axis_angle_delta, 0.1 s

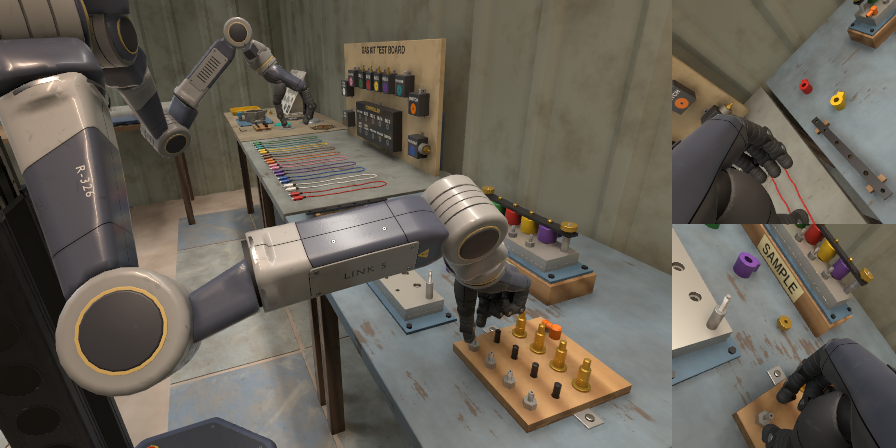R 518 -315 54, 0 0 -100, 87 49 0, 12, tips 15 28 125, 15 65 125, 6 44 75, -10 40 66, -21 39 60. L 439 346 251, 0 0 -100, -98 18 0, 39, tips 15 -20 124, 21 -75 125, 4 -74 125, -12 -75 122, -27 -77 109. Base. Camera 204 -688 425, 28 87 -41, 94 -33 -5

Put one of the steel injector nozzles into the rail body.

right position: 0.2 -0.1 -0.8; rotation: -0.13 -0.22 0.97 0.5; gripper: 1.2; thumb: 0.0 0.0 0.0; index: 0.0 0.0 0.1; middle: 0.0 0.0 0.0; ring: 0.0 0.0 0.1; little: 0.0 0.0 0.0
left position: 0.0 0.0 0.0; thumb: 0.0 0.0 0.0; index: 0.0 0.0 0.0; middle: 0.0 0.0 0.0; little: 0.0 0.0 0.0
base: 0.0 0.0 0.0
